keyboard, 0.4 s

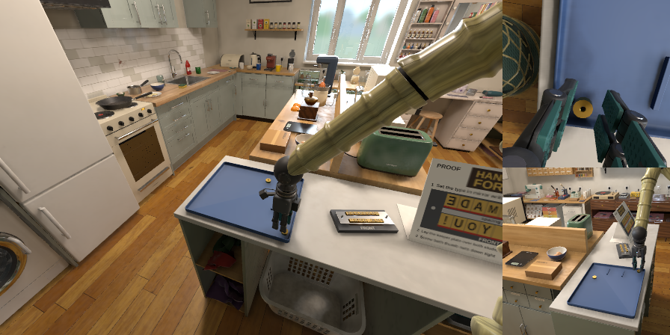R 110 570 452, 0 100 -1, 48 1 87, 31. Base. Camera 1508, 0 59 81, 100 0 0

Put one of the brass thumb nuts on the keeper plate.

> a1 f20
